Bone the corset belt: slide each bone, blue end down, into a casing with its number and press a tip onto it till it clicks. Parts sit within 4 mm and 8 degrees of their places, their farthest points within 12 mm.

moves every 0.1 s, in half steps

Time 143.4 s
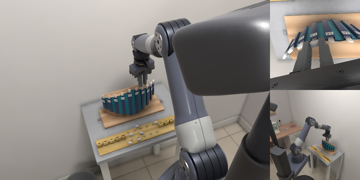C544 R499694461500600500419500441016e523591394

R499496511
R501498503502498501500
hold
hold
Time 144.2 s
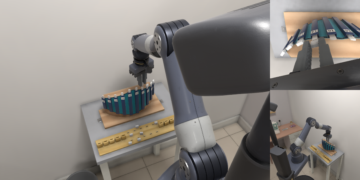C544 R499696464500600500422500438016e523593396

R501518498
R501516498
R501516498
R501516498
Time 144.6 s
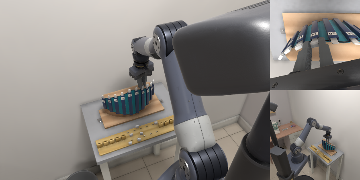C544 R499700464500600500422500438016e522594397

R501512498
hold
hold
R501504498500500500510
R501498498500500500509
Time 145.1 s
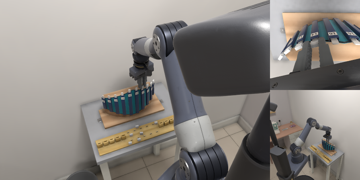C544 R499700464500600500422500438016e522594397

hold
hold
hold
R501496498
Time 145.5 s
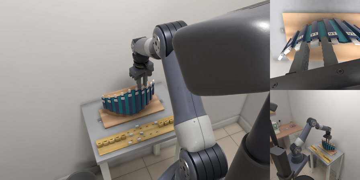C544 R499700464500600500422500438025e522594397

R501486498
R500472496
R498456486500504500500
R496454473500510500500
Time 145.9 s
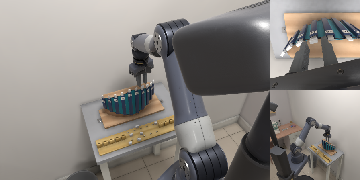C544 R498693462500600500421500439025e523592394

R491492452500514500500
R487540439500518500500
R485574438500518500500
R487588443500518500500
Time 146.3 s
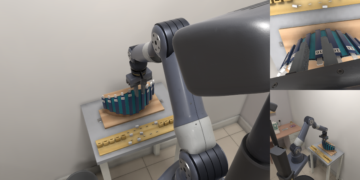C544 R496703450501600500413500450025e521589390

R487596448500516500500
R487600452499516502500
R488604458499518502500
R490600468500518500500
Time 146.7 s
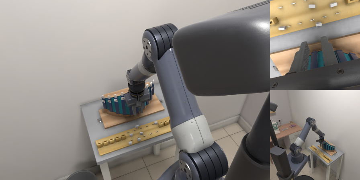C544 R493723441500600500408500460025e515596396

R490594477500518500500
R491586486502516501500
R495564497502512501500
R497542501500508500500
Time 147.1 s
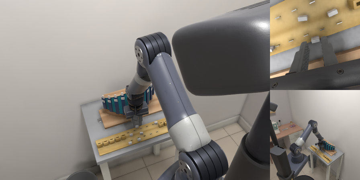C544 R491742438500600500404500472025e509607404

R499526502
R500520500
R501512498
hold
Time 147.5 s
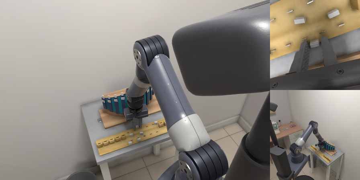C544 R491746438500600500404500473025e508611406

hold
hold
R503498499500500500475
hold
hold
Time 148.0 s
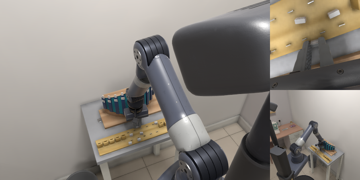C544 R491746438500600500404500473016e508611406

hold
hold
hold
R500490500
R500474500
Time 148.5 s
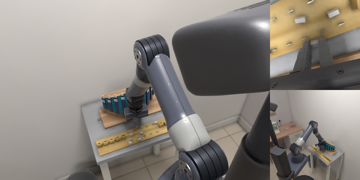C544 R491744438500600500404500473016e508610406

R502448501
R503422504500496500500
R502404510500492500500
R502398514500492500500
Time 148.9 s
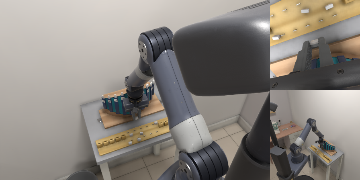C544 R491727440500600500405500469016e512600399

R502396522500492500500
R503398529500490500500
R504404536500490500500
R503406542500492500500
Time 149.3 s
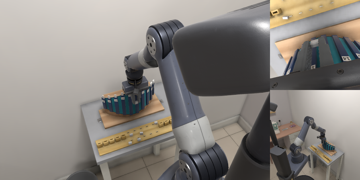C544 R491705447500600500407500463016e518590391

R504412549500492500500
R504422552500490500500
R503444547500490500500
R503470533500492500500
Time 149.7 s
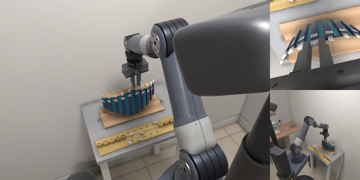C544 R492691457500600500410500456016e521589390

R501490519500494500500
R501498507
hold
hold
hold
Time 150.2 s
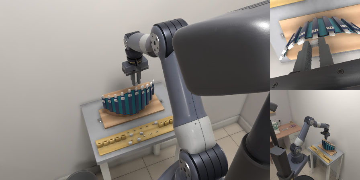C544 R492690459500600500411500455016e521590391

R501506498
R501512498
R501516498
R501518498
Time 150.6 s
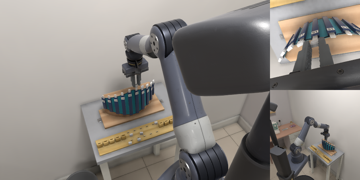C544 R492693459500600500411500455016e520590392

R501518498
R501518498
R500516500
R503516499
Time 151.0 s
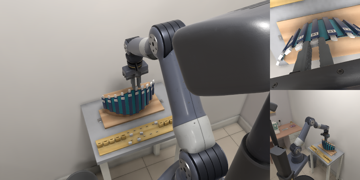C544 R492696459500600500411500455016e520592393

R503512499
hold
hold
R502506496500500500510
R502500496500500500509
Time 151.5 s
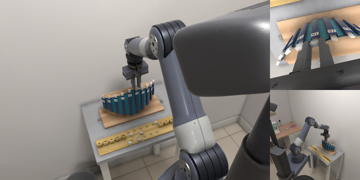C544 R492697459500600500411500455021e520592394

hold
hold
hold
R500494500
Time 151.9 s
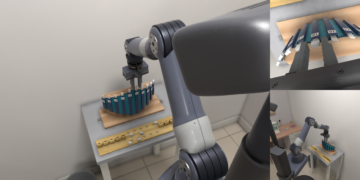C544 R492697459500600500411500455025e520592393

R501486498
R501478494
R496476478
R490488459
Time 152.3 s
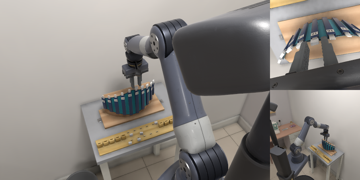C544 R491693457500600500411500455025e520590391

R486522441500502500500
R483556428
R483578428500502500500
R487584434500504500500
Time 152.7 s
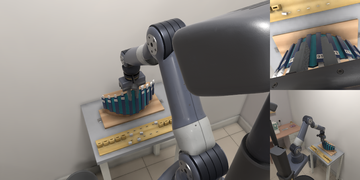C544 R488701445500600500410500456025e517588387

R487590439
R487592443500502500500
R488596449500502500500
R491594457499504502500
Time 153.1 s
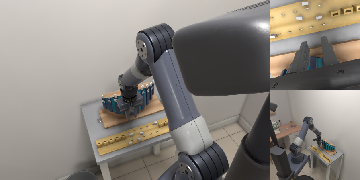C544 R485723431500600500409501458025e510594391

R493590465
R496578478500502500500
R498558487
R500540496
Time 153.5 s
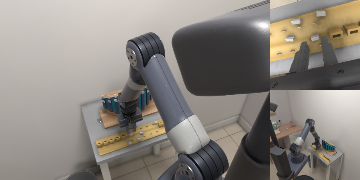C544 R484741426500600500409500459025e503604398

R501528498
R503522499
hold
R500502500
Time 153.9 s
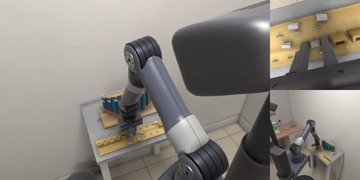C544 R484746425500600500409500459025e501608400

R500498500
hold
R503498499500502500475
hold
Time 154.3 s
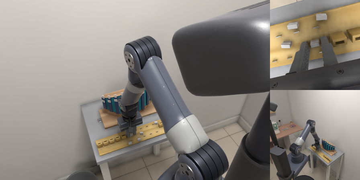C544 R484746425500600500408500460020e501608400

hold
hold
R501496498
R500484500
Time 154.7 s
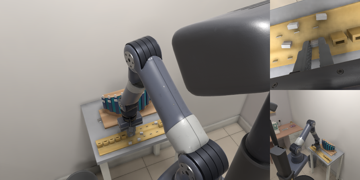C544 R484745425500600500408500460016e501608400

R496466503500502500500
R487442511500512500500
R475422521500524500500
R463416532500532500500
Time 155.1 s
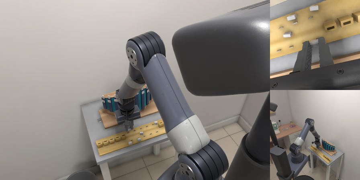C544 R480734428500600500405500469016e504601395

R455422539500536500500
R449426546500536500500
R445428550500536500500
R444434552500536500500
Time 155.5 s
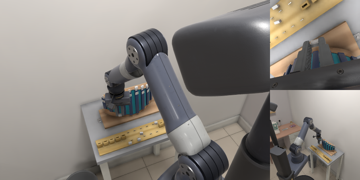C544 R470718438501600500400501495016e504597391

R442440555502538501500
R440444559501536503500
R439450561499536502500
R445462562500536500500
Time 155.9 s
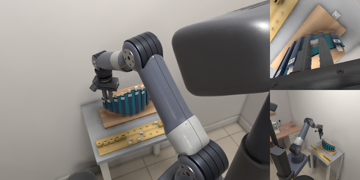C544 R456705450500600500403500523016e500602394

R454478557500536500500
R473496542502536501500
R491508527502532501500
R499506511502520501500
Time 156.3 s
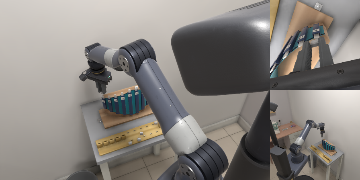C544 R449703459500600500411500546016e497610399

R501502503
hold
hold
R501506498
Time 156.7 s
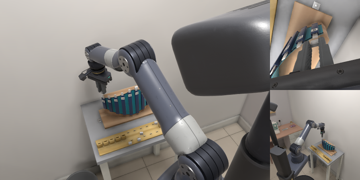C544 R449704460500600500414500551016e496611399

R501512498
R501516498
R503516499
R503518499
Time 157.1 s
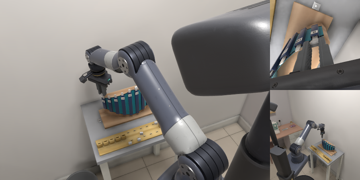C544 R449707460500600500414500551016e496612400

R503518499
R501516498
R501514498
R501514498
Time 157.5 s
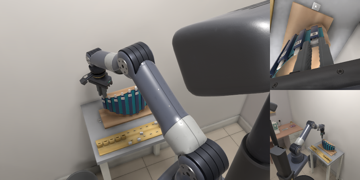C544 R449710460500600500414500551016e495613401

hold
hold
R503504499500500500510
R503498499500500500509
hold
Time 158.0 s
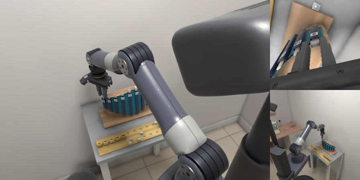C544 R449710460500600500414500551021e495613401

hold
hold
R501496498
R501486498
R501470494
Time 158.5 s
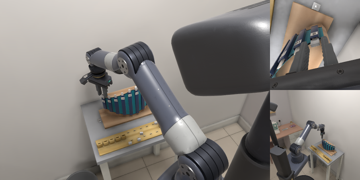C544 R449710460500600500414500551025e496613400

R509444478500492500500
R518430457500484500500
R536452435500478500500
R551494419498474499500
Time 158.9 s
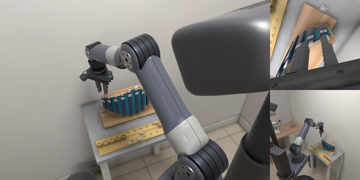C544 R453698452500600501409500541025e500601393

R557530417498472499500
R557552421500474500500
R556564428500474500500
R554568431500474500500
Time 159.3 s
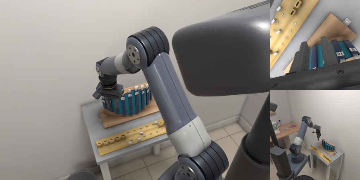C544 R465708435500600500402500522025e505593386

R553574433500472500500
R551578436498472499500
R548580442498474499500
R547582445500474500500
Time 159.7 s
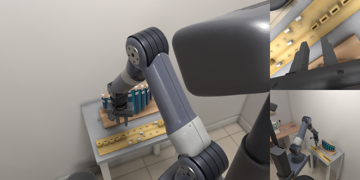C544 R476725422500600500400500502025e504594387

R540580453500474500500
R531574462500474500500
R517556480500480500500
R506540492500488500500
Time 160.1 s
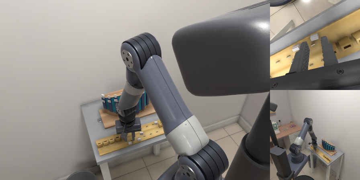C544 R482741414500600500401500484025e499602393

R503528499
R501522498
R500512500
hold
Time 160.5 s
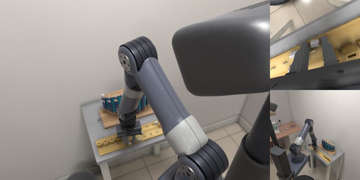C544 R482746414500600500402500481025e497606396

hold
R503498499
R503498499500500500475
hold
hold
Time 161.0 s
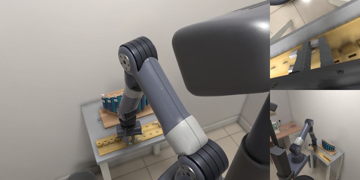C544 R483746414500600500402500481016e497606396

hold
R501496498
R500484500
R498466504
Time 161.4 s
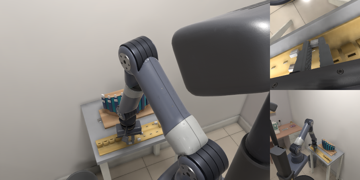C544 R482744414500600500402500482016e498605395

R492440516500506500500
R483420532500514500500
R477418544500518500500
R470420554500520500500
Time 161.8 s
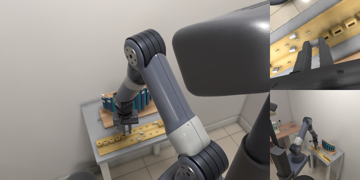C544 R479729420500600500401500490016e503596389

R466428561500520500500
R463430566500520500500
R460434567500520500500
R459438569500520500500
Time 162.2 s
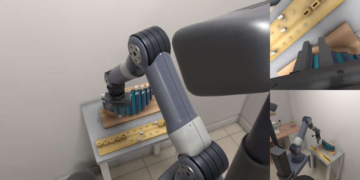C544 R470714434500600500400500505016e506594388

R459444571500520500500
R459448574501520503500
R460454572502520501500
R465464563500518500500
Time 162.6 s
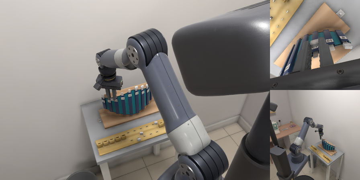C544 R461703450500600500402500520016e504598392

R474482545500518500500
R485496528502518501500
R494502512502512501500
hold
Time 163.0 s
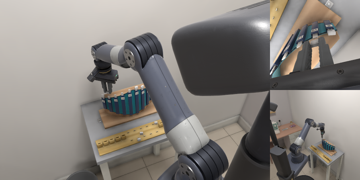C544 R457701457500600500405500532016e501603396

hold
hold
R501504498
R501512498
R504516497
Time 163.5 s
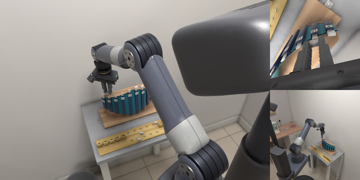C544 R457702457500600500405500532016e501604396

R503516499
R503516499
R501516498
R501516498
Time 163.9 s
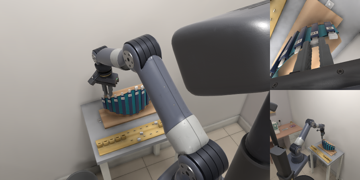C544 R457706457500600500405500532016e500605397

R501516498
R504512497
hold
hold
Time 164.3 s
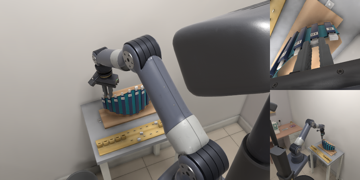C544 R457707457500600500405500532016e500605397

hold
R501504498500500500510
R501498498500500500509
hold
